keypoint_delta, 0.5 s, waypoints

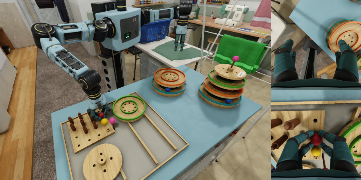R -194 515 433, 0 100 0, 85 0 52, 9, tips 19 -12 130, 19 13 131, -19 14 130, -19 -13 131. L 287 331 880, 0 100 0, -23 0 -97, 112, tips 19 66 131, 19 -66 131, -19 -66 131, -19 66 131. Base. Camera 555, -2 63 77, 100 3 0

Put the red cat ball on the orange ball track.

R519452509510501505493501496t500503499i500495498m500495498r500506498
